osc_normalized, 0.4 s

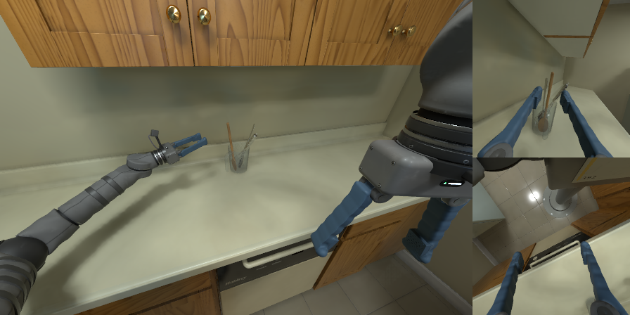R 267 -164 304, 0 0 -100, -7 100 0, 124. L 709 246 251, 69 -71 15, -72 -70 -3, 40. Camera 109 12 536, 85 11 -52, 13 -99 0

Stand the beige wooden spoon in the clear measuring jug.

done
